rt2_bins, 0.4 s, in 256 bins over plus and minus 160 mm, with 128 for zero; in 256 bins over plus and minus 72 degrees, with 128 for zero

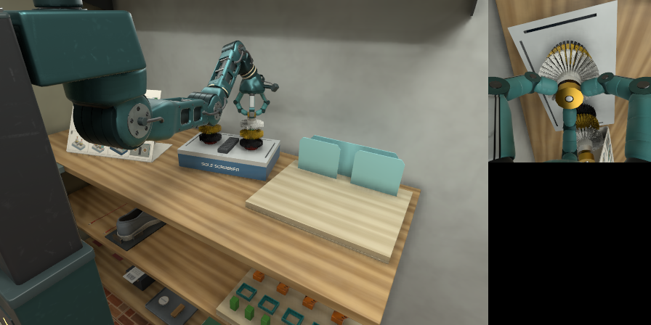R 691 107 1007, -1 0 -100, -90 44 0, 34, tips 0 -25 136, 21 12 135, -23 13 136. Base. Camera -215 -488 1366, 73 51 -45, 57 -82 0

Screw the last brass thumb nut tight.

0 128 128 128 127 128 158 207 128 131 129 126 127 130 130 126 129 128 128 128
